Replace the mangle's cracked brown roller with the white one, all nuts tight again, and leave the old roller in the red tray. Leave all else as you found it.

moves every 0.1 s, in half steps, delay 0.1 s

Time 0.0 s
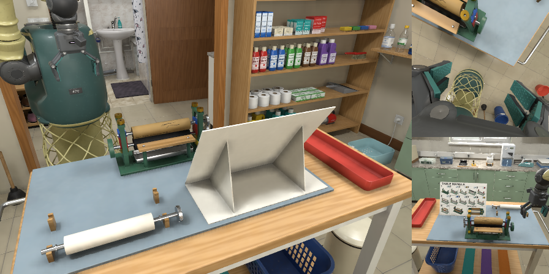C527 R392565496501600500416501446112e305457562

hold
B504500505
B513500518
R504502498 B524501535
R508504496 B534502550
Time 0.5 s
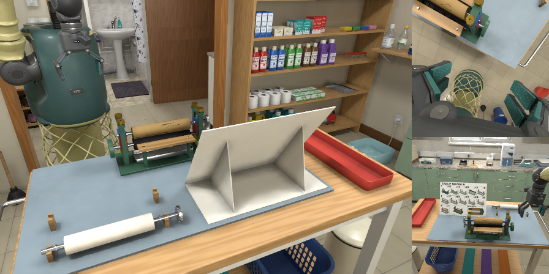C527 R402564497501600500419501441112e311457557

B542502559
R504500501 B546503563
B547503566
B543502559
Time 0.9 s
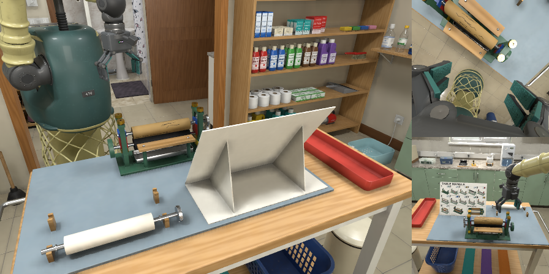C527 R434565500501600500430501429112e331457547

B535502547
B525501535
B512500516
R493498499
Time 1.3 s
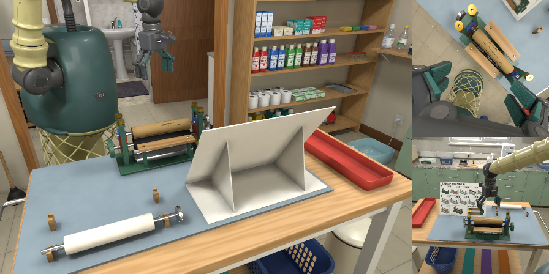C527 R459565506500600500439500420112e353458538

hold
hold
hold
hold
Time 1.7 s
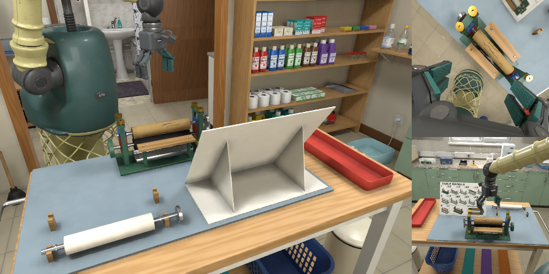C527 R459565505501600500440501420112e354458538

hold
hold
hold
R476498479500538500485
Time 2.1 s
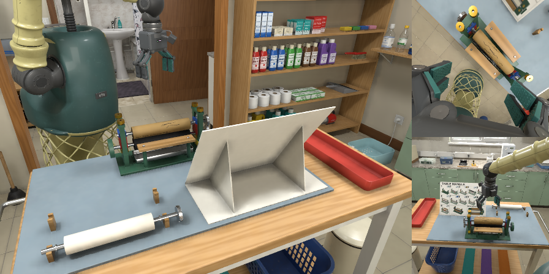C527 R459565505501600500440501420112e353457538

R449498458500576500466
R439496451498590499500e477490525
R442498454499588502500e450492463
R445502451500586500484e434496421
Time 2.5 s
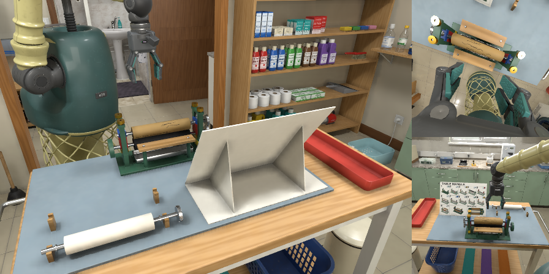C527 R449564497501600500408501461078e351456544

R445504451500586500500e430502410
R445504456499588502481e430506412
R450510460499592502500e440508426
R453518460499594502493e451510438
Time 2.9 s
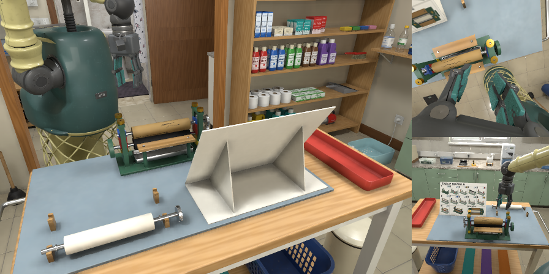C527 R436566486501600500406501534048e333457522

R460532467499598502500e481504473
R471550476499606502500e527496528
R485564490499598502500e562492557
R498568499497578500500e571498555
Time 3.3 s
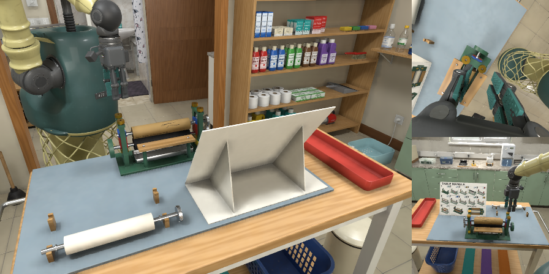C527 R429574480500600500447500585042e333457520

R498556499497552500500
R498530499
R499508502500504500500
hold
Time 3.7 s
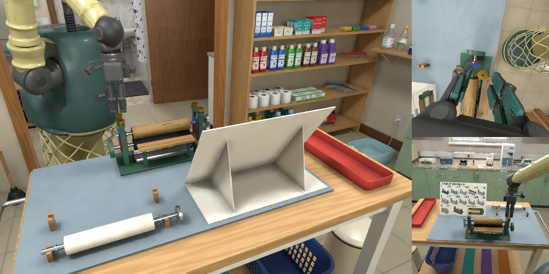C527 R429584480499600499475501597042e344457528

hold
hold
hold
R495514503500500500495
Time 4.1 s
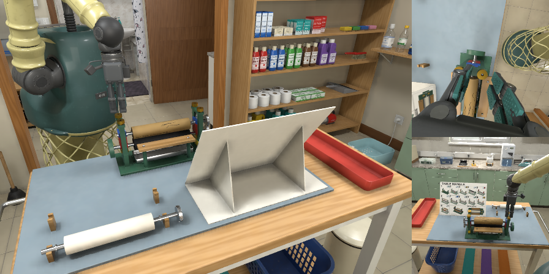C527 R429584480499600499475501597042e344457528

R491528505
R493532502
R497526500
R499514502
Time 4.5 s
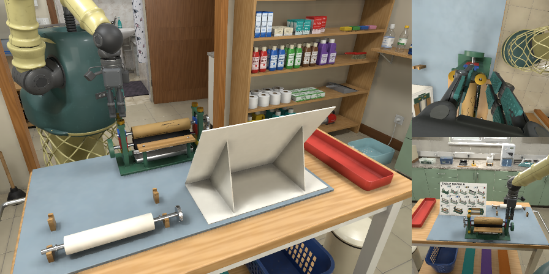C527 R428590480499600499475500597037e347458527

R499504502
hold
R500500500500500500475
hold
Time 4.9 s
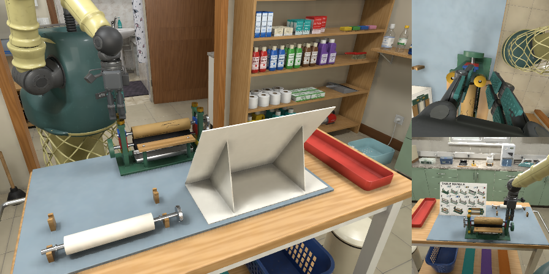C527 R428590480499600499475500597037e347458527

hold
hold
hold
hold
R500500500500500500490
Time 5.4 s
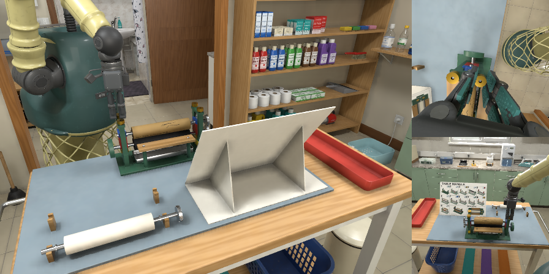C527 R428590480499600499475500597020e347458527

hold
hold
hold
hold
R500500500500468500500e477502468
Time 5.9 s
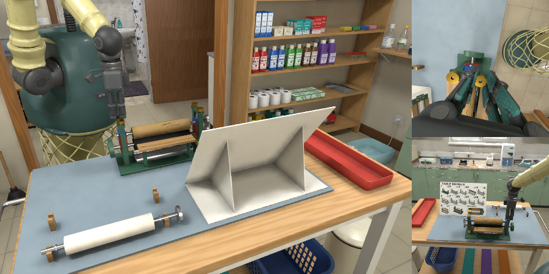C527 R428590480499600499475500597020e347458527

R500500500500432500505
R500500500501404498500e443514410
R500500500503388500500
R500500500503380500500e432536382
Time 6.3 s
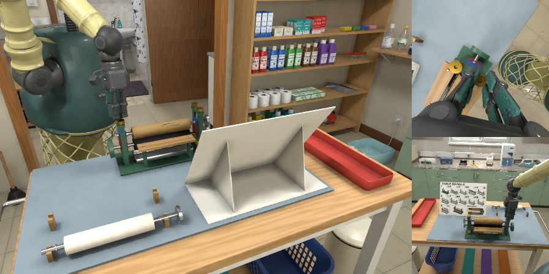C527 R428590480500600498421501562020e337460511

R502500501503380500500
R502500501504378498500e440552382
R502500501503380500500e446560384
R502502501503380500500
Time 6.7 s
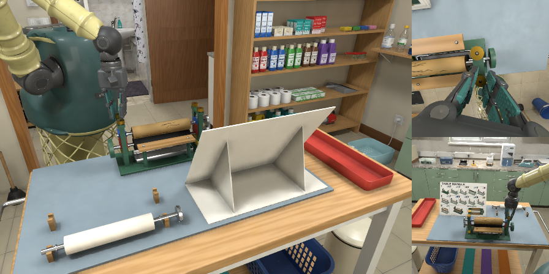C527 R428590480500600499403500477020e325470487

R502502501503380500500e460568401
R502502501503380500500
R502502501503378500500e471572413
R503502503503382500500
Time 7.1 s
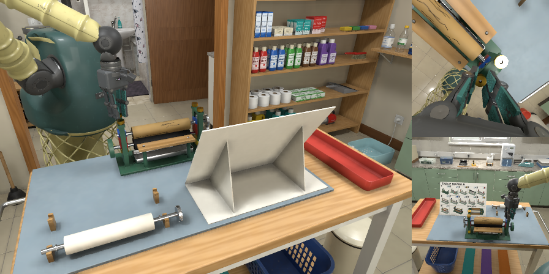C527 R428590480501600499448500415020e320480472

R503502503503386500500e483568431
R503502503503384500500
R503502503503384500500e489564444
R503502503503386500500
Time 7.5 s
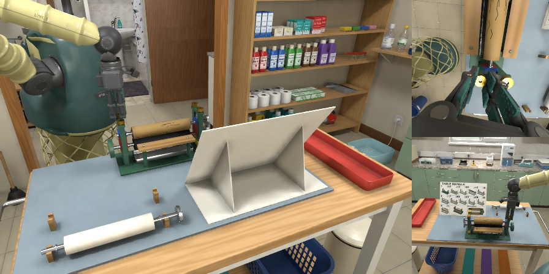C527 R428590480500600500541500409020e316497455

R503502503503390500500e495554456
R503502503503390500500
R503502503503390500500e500550463
R503502503502390501500
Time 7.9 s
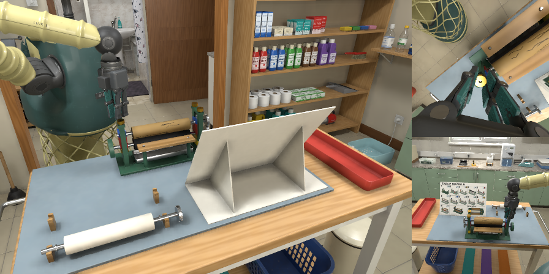C527 R428590480500600500595500468020e315508447

R503502503502392501500e503544471
R503502503503392500500
R503502503503390500500
R503502503503396500514e504536480
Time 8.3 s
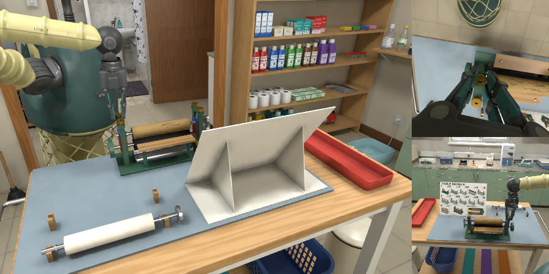C527 R428590480499600500593501537020e316514443

R503502503500432500513
R503502503500470500500
R500498503500492500500
hold
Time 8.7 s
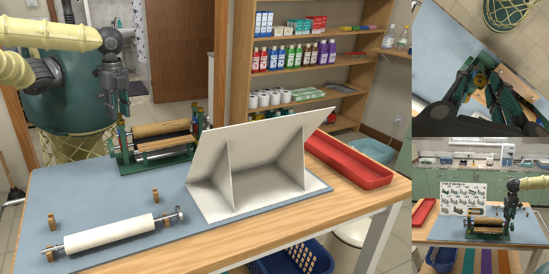C527 R428590480499600500569501572033e316519440

hold
hold
hold
hold
R502500501500544500500
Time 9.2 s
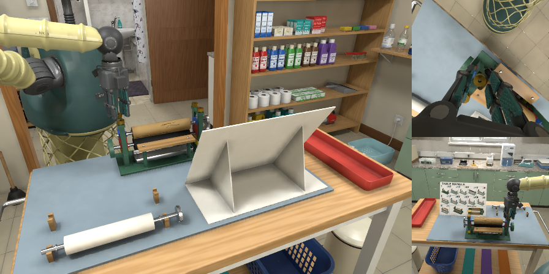C527 R428590480499600500569501572033e316519440

R500500500500590500500e498474514
R500498503500610500500
R500498503500610500500e498466522
R500498500498610499500
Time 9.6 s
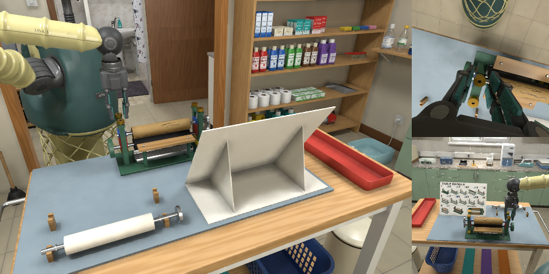C527 R428590480499600501596501527033e316514443

R500500500498608499500e499462526
R500500500499610502500
R502500501500610500500e503456531
R502498501498610499500
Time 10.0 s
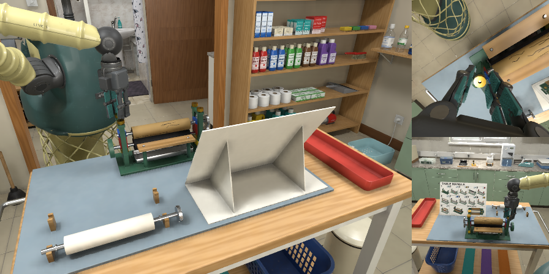C527 R428590480499600501580501440033e316503450

R499498502498612499500e503450539
R499498502499614502500
R502498501500614500500e510446550
R502498501500614500500
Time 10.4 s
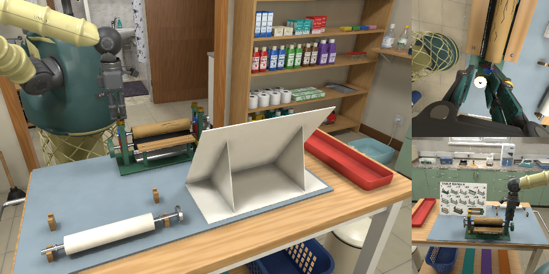C527 R428590480500600501509501400033e317492460

R497498500500616500500e515440563
R500498500497620500500e522436571
R502500501497620500500
R500500500499620502500e532436587
